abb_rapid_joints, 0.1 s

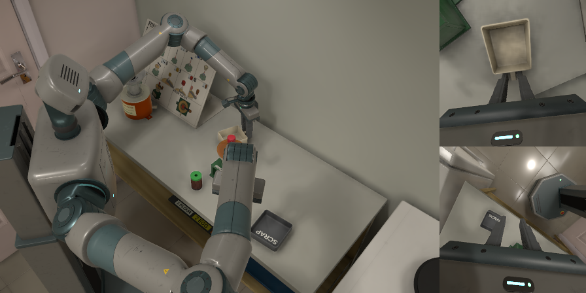R joints 120 50 -101 124 -67 86 7, 475 -223 254, 1 5 -100, -90 43 2, 37. L joints 105 43 -125 96 -85 63 63, 650 312 29, 7 2 -100, -25 97 0, 24. Torso joints 645. Base. Camera 303 -850 1217, 13 68 -72, 98 -20 0
T_ROB_R: MoveAbsJ [119.9,50.0,-101.3,123.7,-67.3,86.4,7.2], vmax, fine, tool0;
T_ROB_R: g_MoveTo 36.6;
T_ROB_L: MoveAbsJ [104.7,43.0,-124.5,95.5,-84.9,63.0,63.3], vmax, fine, tool0;
T_ROB_L: g_MoveTo 24.2;
Set_torso [645.5];
Set_base [0.0,0.0,0.0];

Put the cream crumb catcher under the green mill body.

T_ROB_L: MoveAbsJ [104.7,43.1,-124.6,95.8,-85.2,62.8,63.5], vmax, fine, tool0;
T_ROB_L: g_MoveTo 4.7;
Set_base [0.0,-0.1,0.0];
